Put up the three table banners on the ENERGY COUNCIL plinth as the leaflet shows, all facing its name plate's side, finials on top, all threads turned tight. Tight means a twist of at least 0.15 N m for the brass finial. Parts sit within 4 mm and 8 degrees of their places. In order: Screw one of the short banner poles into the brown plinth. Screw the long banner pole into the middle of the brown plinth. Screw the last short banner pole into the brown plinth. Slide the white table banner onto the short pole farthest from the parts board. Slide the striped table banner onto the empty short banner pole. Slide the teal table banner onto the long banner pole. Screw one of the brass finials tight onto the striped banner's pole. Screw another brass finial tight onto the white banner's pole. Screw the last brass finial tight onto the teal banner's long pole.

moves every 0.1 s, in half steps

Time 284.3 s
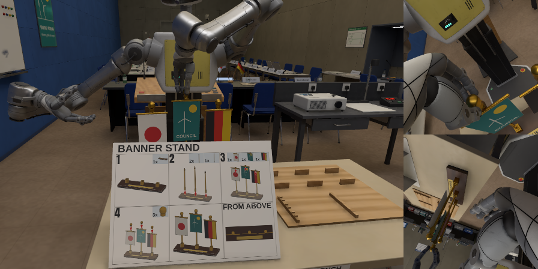C518 R390556502594467492534593516104t509490633i525612635m507613635r489613631e346566587 L487541498499600500511500401017t516465634i525431635m506432635r489436632e555466519

L500498506499612498500t501482494i499512497
L500498506499612498500t501482494m500507498r500501500e410498496
L501500504499612498500t501482494
L501500504499612498500t501482493
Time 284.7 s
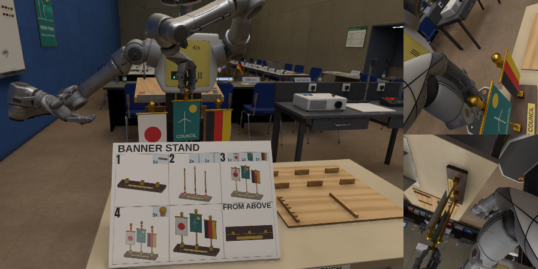C518 R390556502594467492534593516104t509490633i525612635m507613635r489613631e346566587 L486541498498600500436499424016t516465634i525432635m506433635r489437632e539465518

L501498504499612498500t501482493e450470516
L501500504499612498500t501482494
L501500504496612499500t501482494
L501498504498614499500t501482494
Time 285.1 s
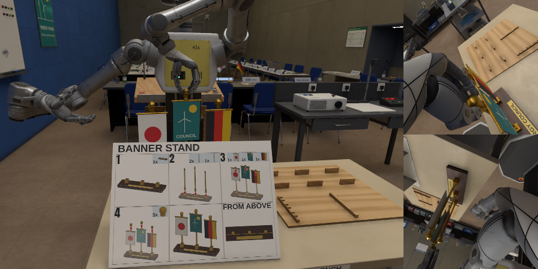C518 R390556502594467492534593516104t509490633i525612635m507613635r489613631e346566587 L486541499499600500400499495016t516465633i525432635m506433635r489437631e534458522

L503498503498614499500t501482494e515462521
L503500503498612499500t501482494
L503500505498612499500t501482494
L501498504500612500500t501482494
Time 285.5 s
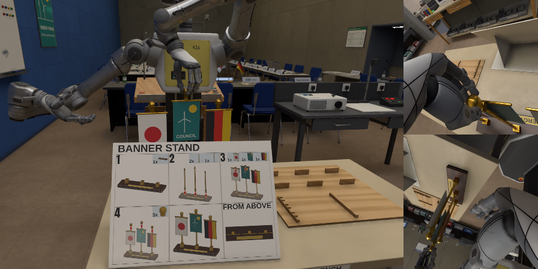C518 R390556502594467492534593516104t509490633i525612635m507613635r489613631e346566587 L486541499500600500428500569016t516465633i525432635m506433635r489437631e541450526

L503500503499612502500t501482494e583486516
L503500503499612502500t501482494
L503498505499612502500t501482494
L503500505499612502500t501482494
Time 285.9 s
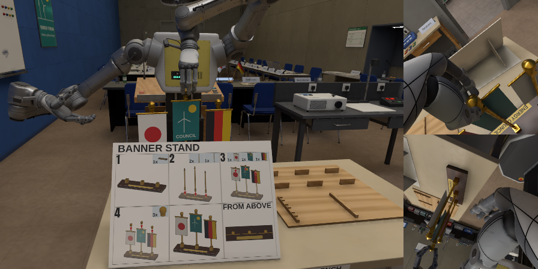C518 R390556502594467492534593516104t509490633i525612635m507613635r489613631e346566587 L486541499501600500501500600016t516465633i525432635m506433635r489437631e561450529

L505500503499600502500t501482494e608534515
L505498503499580502500t501483494
L503498503499554502500t501483494
Lt501483494
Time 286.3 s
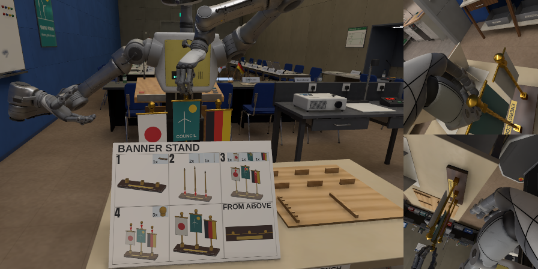C518 R390556502594467492534593516104t509490633i525612635m507613635r489613631e346566587 L487541499501600499550500587016t516465633i525432635m506433635r489437631e578456532

L499500502501506502500t501482494
Lt500488497i498508498m500504498
Lt500489497
L503498503499502502500t500492498i499505498m500503499
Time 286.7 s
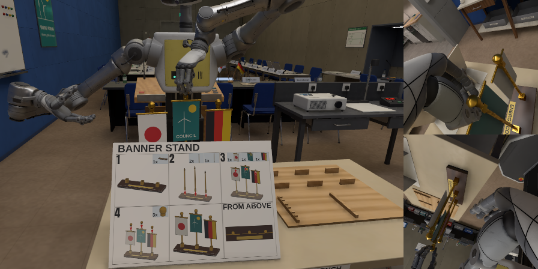C518 R390556502594467492534593516104t509490633i525612635m507613635r489613631e346566587 L487541499500600500550500586017t516466634i525432635m506433635r489437631e580456532

Lt500497499i500501499m500501500
L503500505500504500500t500499500i501500500m500499500
L501500504500506500500t500500499i501500500r500499500
L501500502500498500500t500501500i500499500m500499500r500498500
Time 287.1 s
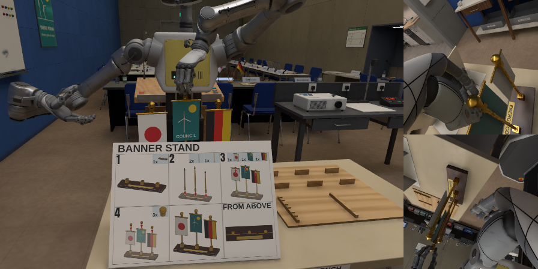C518 R390556502594467492534593516104t509490633i525612635m507613635r489613631e346566587 L487541499500600500553501585019t516467634i526430635m506432635r489437631e581457532

L501500502500474500500m500499500r500498500
L501498504500446500500t500503500i500496500m500496500r500496500
L499498504500418500500t499506500i500495500m500493500r500492500e412462487
L499498504501398498500t499505500r500490500
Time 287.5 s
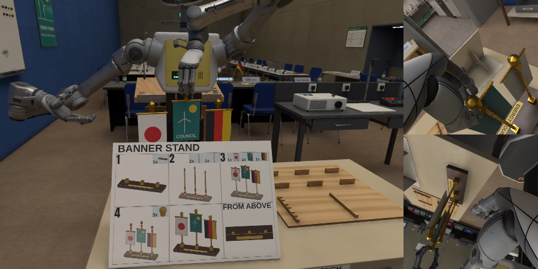C518 R390556502594467492534593516104t509490633i525612635m507613635r489613631e346566587 L487541499499600500510500599029t515471634i525426635m506427635r489430631e571452530

L499498504501388498500i499499500m501497500
L499498502499386498500e378486484
L502498501499386498500
L501498502501386498500
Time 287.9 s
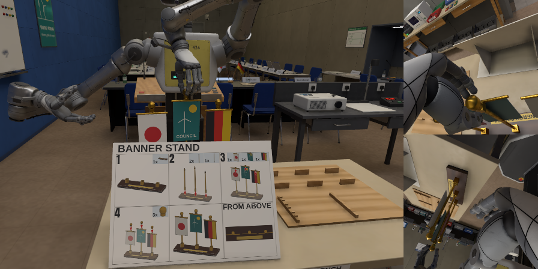C518 R390556502594467492534593516104t509490633i525612635m507613635r489613631e346566587 L486541499499600500434499575031t515473634i524426635m507425635r489425632e548449527

L501498502501386498500
L501500502501386498500e431532481
L501500502501386498500
L501498502501386498500
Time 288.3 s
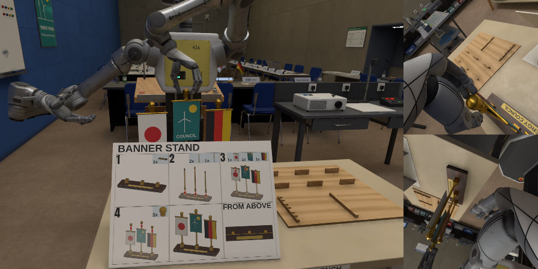C518 R390556502594467492534593516104t509490633i525612635m507613635r489613631e346566587 L486541499500600500400500502031t515473634i524426635m507425635r489425632e535455523

L501500502502386501500
L504500501502386501500e500544477
L504500501502386501500
L504498501500388500500
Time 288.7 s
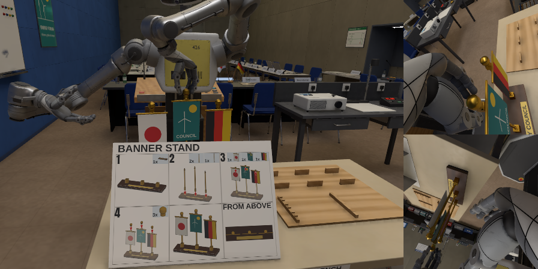C518 R390556502594467492534593516104t509490633i525612635m507613635r489613631e346566587 L486541498500600500431500428031t515473634i524426635m507425635r489425632e536463519

L503500503500388500500
L503498503501386502500e564518494
L505498503501386502500
L505498503501386502500
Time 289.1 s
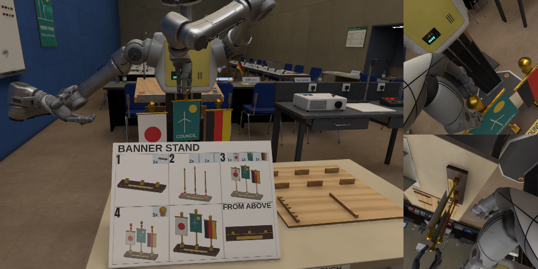C518 R390556502594467492534593516104t509490633i525612635m507613635r489613631e346566587 L487541498501600499506499400031t515473634i524426635m507425635r489425632e549466518

L503498503501386502500
L503498503501392502500e588482526
L503496503499412502500
L503496503499440504500t500498500i500502500m500503500r500503500
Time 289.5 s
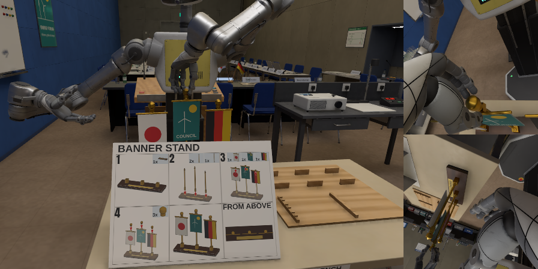C518 R390556502594467492534593516104t509490633i525612635m507613635r489613631e346566587 L487541499501600500569499427031t515473634i524426635m507425635r489425632e566462523

L501498502499472504500t501496500i500504500m500505500r500505500
Li500504500m500505500r500505500
L502498501499502502500t501497500i500504500m500505500r500506500
L501498502500512500500t500497501i500504500m500505500
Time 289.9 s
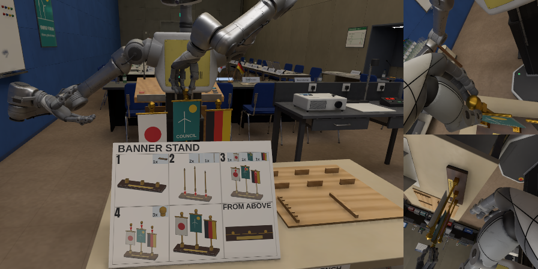C518 R390556502594467492534593516104t509490633i525612635m507613635r489613631e346566587 L487541498500600500573500431021t515469634i524431635m507431635r489432632e569462524

L501498504500530500500i500504500
L501498504500554500500t500499500i500501500m500501500r500502500
L501500502500582500500t501485495i499507497m500504498r500504500
L500500500500602500500t503473490i498513495m499507497
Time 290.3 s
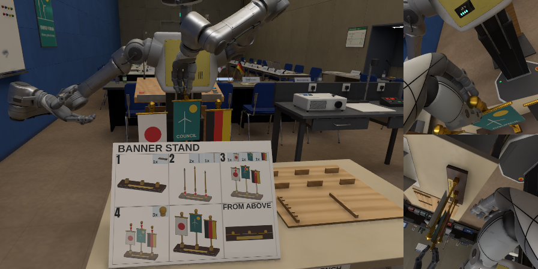C518 R390556502594467492534593516104t509490633i525612635m507613635r489613631e346566587 L487541498499600500534500406017t516466634i524432635m507434635r489436632e561465520

L499500502501610498500t502476491e400514479
L499498504499610498500t502477491i499515495m500508497r500502500
L500498506499612498500t502477492i499516495
L501498504499612498500t502478492m500508497
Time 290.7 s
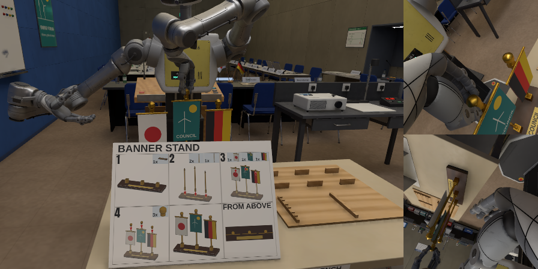C518 R390556502594467492534593516104t509490633i525612635m507613635r489613631e346566587 L486541499499600501456500410016t516466634i525433635m507434635r489438632e544467517

L501498504499612498500t501479492i498514495e435480509
L501498504499612498500t501480493i498513496m499507497e445464518
L501498504496612499500t501482494i498512496m500506498e452444531
L501498504496612499500t501483495i498511497
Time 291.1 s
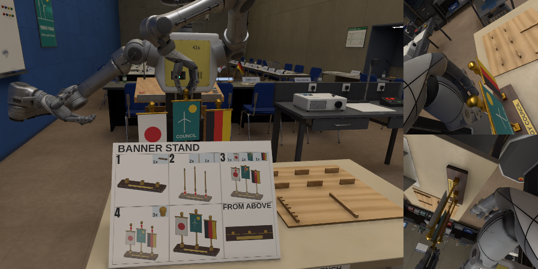C518 R390556502594467492534593516104t509490633i525612635m507613635r489613631e346566587 L486541499499600500404499471016t516466634i525433635m506434635r489438632e533459521

L503498505498612499500t501484495m500505498e491452527
L503498503498612499500t501484495i499511497
L503500503498612499500t500485495i499510497
L503500503498612499500t500485495
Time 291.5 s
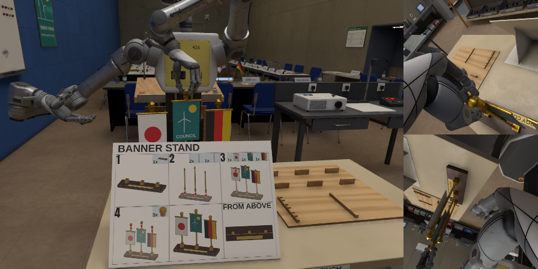C518 R390556502594467492534593516104t509490633i525612635m507613635r489613631e346566587 L486541499500600500408499540016t516466634i525433635m506434635r489438632e536450526

L503498503500614500500t500486496e570488509
L501498504500614500500t500484495
L503500505499612502500t501483495i498511497
L503500505499612502500t501483495e608510513
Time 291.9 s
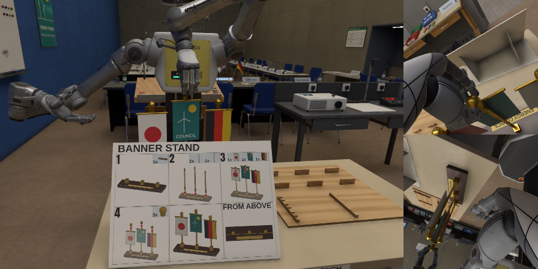C518 R390556502594467492534593516104t509490633i525612635m507613635r489613631e346566587 L486541499500600501476499597016t516466634i525433635m506434635r489438632e554448528

L503500503499612502500t500483495
L505500503499606502500t500483495
L505500503499586504500t500484495i499510497m500504499e591534514
L503498503499560504500t500484495
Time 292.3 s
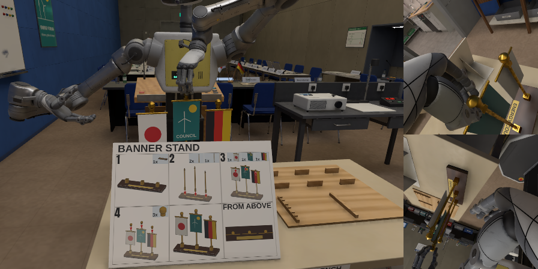C518 R391556502594467492534593516104t509490633i525612635m507613635r489613631e346566587 L487541499500600500543500590016t516466634i525433636m506434635r489438632e575453532

L501498504499530502500t500485496
Lt500486496i499509497
Lt500486496
Lt500487496i499508497
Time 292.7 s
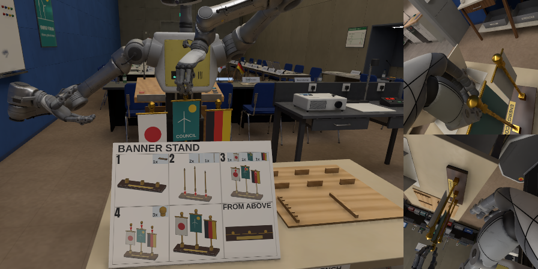C518 R390556502594467492534593516104t509490633i525612635m507613635r489613631e346566587 L487541499500600500550500587017t516467634i525433635m506434635r489438632e579455532

Lt500487496
Lt500488496
L503500503t500486496
Lt500485495i498509497
L503498505t500483495i498510497
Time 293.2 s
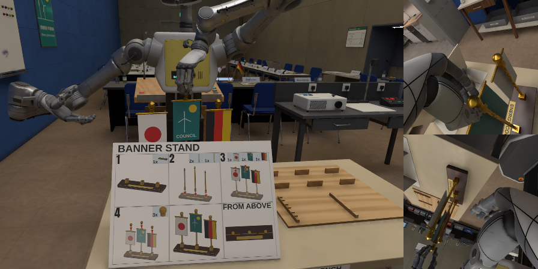C518 R390556502594467492534593516104t509490633i525612635m507613635r489613631e346566587 L487541499500600500550500587017t516467634i525433635m506434635r489438632e579455532

Lt500483495
Lt500483494m500505498
L501500502500502500500t500485495i499510497m500504498
Lt500493498i500505499m500502499
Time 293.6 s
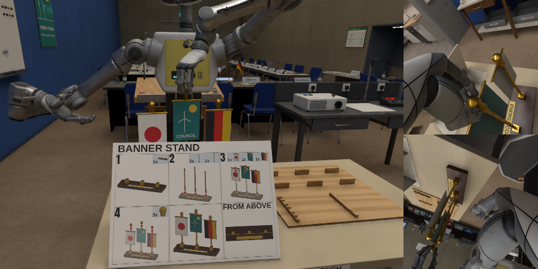C518 R390556502594467492534593516104t509490633i525612635m507613635r489613631e346566587 L487541499500600500551500586017t516466634i525433635m506434635r489438632e579455532

L501498502500504500500t500501500i499500500m500500501
L503498503500504500500i500499500m500499500r500499500
L503500503500504500500m500499500
L501500502500488500500t500501500i500499500m500499500r500498500
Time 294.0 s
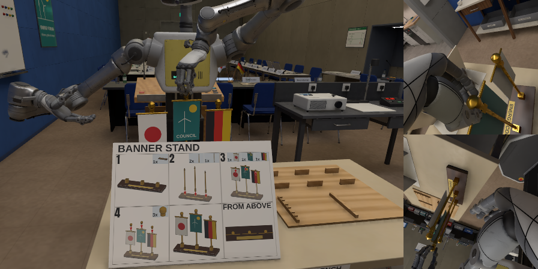C518 R390556502594467492534593516104t509490633i525612635m507613635r489613631e346566587 L487541499500600500552500585020t515468634i525431636m506433636r489437632e580456533

L501498502500462500500i500498500m500498500r500497500
L499498504500432500500t499506500i500494500m500493500r500493500
L497498505500406500500m500493500r500491500e399466483
L499498504500390500500t499503500i500497500m500495500r500490500
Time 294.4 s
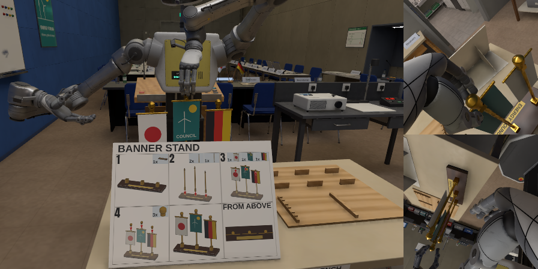C518 R390556502594467492534593516104t509490633i525612635m507613635r489613631e346566587 L487541499499600501500499600031t515474634i525425636m506426636r489429632e567451530

L499498502499386498500r500494500e376480483
L501498502499386498500
L501498502501386498500
L501498502501386498500
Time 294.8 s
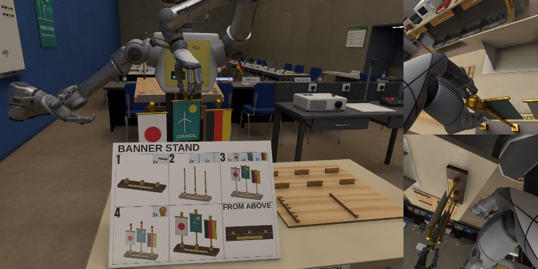C518 R390556502594467492534593516104t509490633i525612635m507613635r489613631e346566587 L487541499498600500426499567032t515473634i525425636m506425636r489425632e546449527

L502500501501386498500e422528481
L501500502501386498500
L501498502501386498500
L502498501502388499500
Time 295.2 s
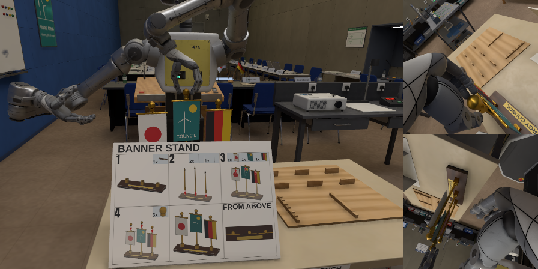C518 R390556502594467492534593516104t509490633i525612635m507613635r489613631e346566587 L487541499500600500400500491032t515473634i525425636m506425636r489425632e534455523

L502500501502386501500e491544479
L502500501500388500500
L503500503500386500500
L503498503502386501500
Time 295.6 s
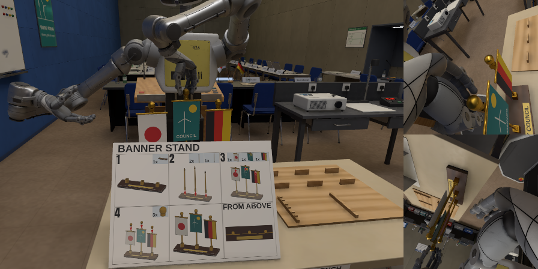C518 R390556502594467492534593516104t509490633i525612635m507613635r489613631e346566587 L486541499500600499439500421032t515473634i525425636m506425636r489425632e536463519

L506498502501386502500e557522489
L506498502499386502500
L505498503499386502500
L503498503501386502500
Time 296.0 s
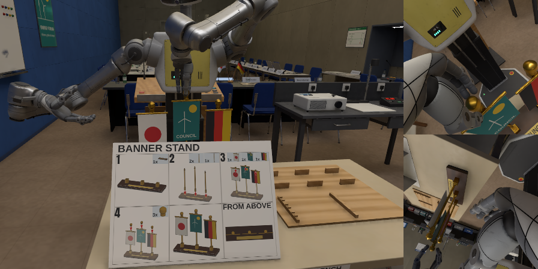C518 R390556502594467492534593516104t509490633i525612635m507613635r489613631e346566587 L487541499501600499517499401032t515473634i525425636m506425636r489425632e551465518

L503498503501386502500e591488523
L503498503501402504500
L503496503501424504500i500501500m500501500r500501500
L501496502499456504500t501496500i500505500m500505500r500505500
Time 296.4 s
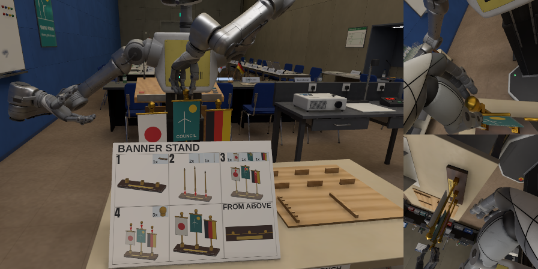C518 R390556502594467492534593516104t509490633i525612635m507613635r489613631e346566587 L487541499501600500569500428031t515473634i525426636m506425636r489425632e567462524

Lt501495500i500505500m500506500r500506500
L502498501499500502500i500506500m500506500r500506500
L502498501500506500500t501497501i500505500m500505500r500505500
L501498502500520500500t500497501
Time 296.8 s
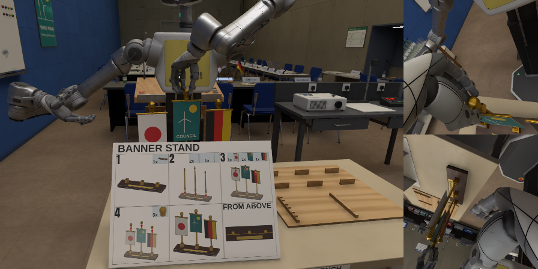C518 R390556502594467492534593516104t509490633i525612635m507613635r489613631e346566587 L487541499500600500572500430020t515469635i525433636m506432636r489433632e569462524

L501498502500540500500t500492498i500505499m500503499r500504500
L501500502500568500500t502479493i499511496m500506497r500504500
L501500502500594500500t502475490i498514494m500507496e419520472
L499500502500608500500t501482494i498510496m500506497
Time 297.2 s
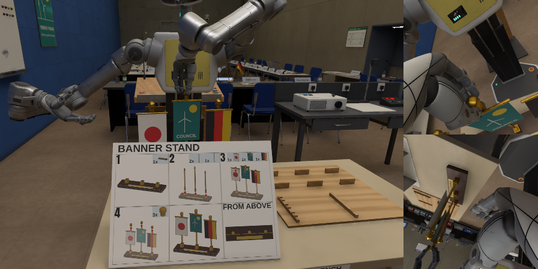C518 R390556502594467492534593516104t509490633i525612635m507613635r489613631e346566587 L487541498499600500525500403016t516466634i525434635m506433635r489437632e559465520

L497498503499612498500t501483494i498512496m500508497r500504500
L499498504499612498500t501482494i498513496m500509497
L501498504499612498500t501481494e415492500
L501498504499612498500t501482494
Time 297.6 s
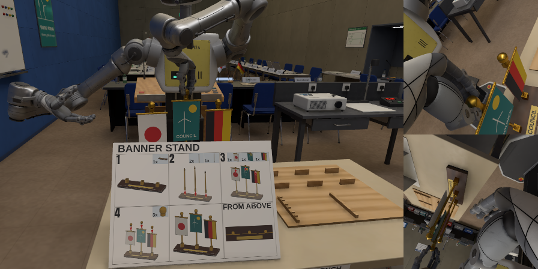C518 R390556502594467492534593516104t509490633i525612635m507613635r489613631e346566587 L487541498499600500447499416016t516466634i525434635m507433635r489441632e542466518

L500498506499612498500t501483495i498511497m500507498
L501498504499612498500t501484495i498510497e458470518
L501498504498612499500t501485496
L501500504498612499500t501487496i499508497m500506498
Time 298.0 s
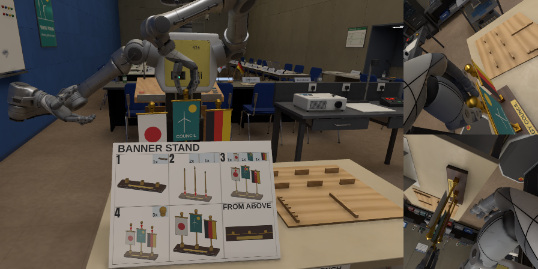C518 R390556502594467492534593516104t509490633i525612635m507613635r489613631e346566587 L486541499499600501402499480017t516467634i525434635m507434636r489441632e534459521

L503500505498612499500t501488497i499508498m500505498e505460520
L503498505498612499500t501489497i499506498
L503498505498612499500t501489497
L503500503498612499500t500490497
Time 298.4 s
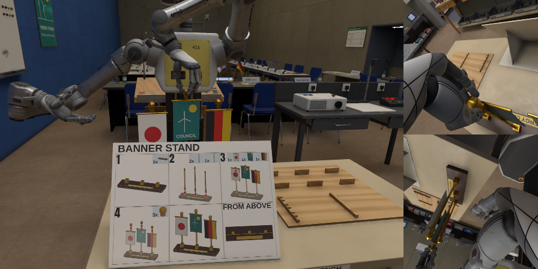C518 R390556502594467492534593516104t509490633i525612635m507613635r489613631e346566587 L487541499500600500419500558017t516467634i525434635m507434636r489441632e539452525

L503500503498612501500t500490498m500504499e570480517
L503498505499612502500t501489497
L503498505500612500500t501486496i499507498m500505498
L505500503499612502500t501487496e610516515
